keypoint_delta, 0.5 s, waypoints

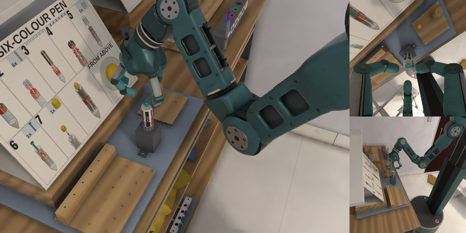R -66 570 606, 0 100 0, 100 0 -3, 40, tips 0 -28 137, 24 14 137, -24 14 137. Base. Camera 760, 0 73 69, 100 0 0

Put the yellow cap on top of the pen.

R500499500395500504605501497t500445516i546526517m454527517 B500500500
